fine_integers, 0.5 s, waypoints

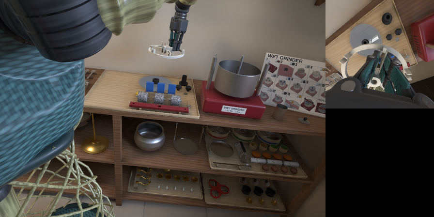R 820 63 266, -10 2 -99, -19 -98 0, 15. Base. Camera -118 -574 581, 69 49 -54, 63 -77 10
81996,6265,26559,-31151,3025,1619,1483,0,0,0

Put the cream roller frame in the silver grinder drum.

88834,-9758,34016,-31371,1107,1721,31,-1,1,-3
